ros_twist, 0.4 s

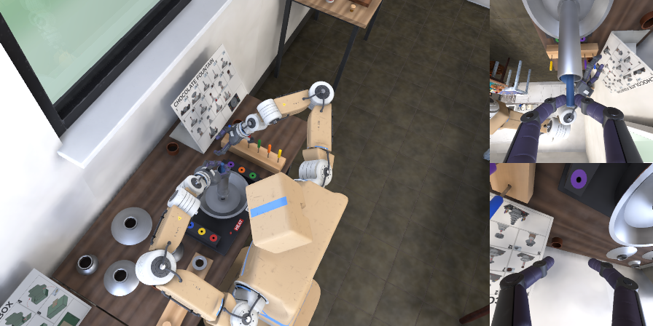R 450 -300 198, 58 27 -77, -42 91 0, 54, tips 0 -36 146, 0 35 146. L 339 -146 355, -1 -81 -58, 100 0 -1, 7, tips 0 11 146, 0 -13 146. Base. Camera -33 489 1647, 20 -46 -87, -87 -48 5

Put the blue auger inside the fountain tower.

right_twist: {linear: {x: 0.000, y: 0.000, z: 0.000}, angular: {x: 0.00, y: 0.00, z: 0.00}}
right_gripper: {position: 0.054}
right_thumb: {thumb_x: 0.000, thumb_y: 0.000, thumb_z: 0.000}
right_index: {index_x: 0.000, index_y: 0.000, index_z: 0.000}
left_twist: {linear: {x: 0.002, y: 0.001, z: -0.050}, angular: {x: 0.00, y: 0.00, z: 0.00}}
left_gripper: {position: 0.000}
left_thumb: {thumb_x: 0.000, thumb_y: 0.000, thumb_z: 0.000}
left_index: {index_x: 0.000, index_y: 0.000, index_z: 0.000}
cmd_vel: {linear: {x: 0.000, y: 0.000}, angular: {z: 0.000}}
